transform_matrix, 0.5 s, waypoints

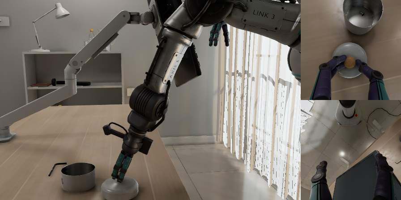R 326 2 1076, 0 0 -100, 0 100 0, 83, tips 0 -50 96, 8 49 97, -8 49 97. L 354 417 792, 33 18 -93, 47 -88 0, 15, tips 0 13 96, 8 -13 97, -8 -14 96. Camera -63 829 1055, 62 -77 -17, -78 -63 -1
right matrix: -1.000 -0.001 0.001 0.326 -0.001 1.000 0.000 0.002 -0.001 0.000 -1.000 1.076; gripper: 0.083; thumb: 0.000 -0.050 0.096; index: 0.008 0.049 0.097; middle: -0.008 0.049 0.097
left matrix: 0.816 0.474 0.332 0.354 0.438 -0.881 0.181 0.417 0.378 -0.002 -0.926 0.792; gripper: 0.015; thumb: 0.000 0.013 0.096; index: 0.008 -0.013 0.097; middle: -0.008 -0.014 0.096

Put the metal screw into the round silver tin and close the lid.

left matrix: 0.815 0.474 0.332 0.355 0.438 -0.881 0.181 0.417 0.378 -0.002 -0.926 0.819; gripper: 0.000; thumb: 0.000 0.000 0.091; index: 0.008 -0.004 0.094; middle: -0.008 -0.004 0.093
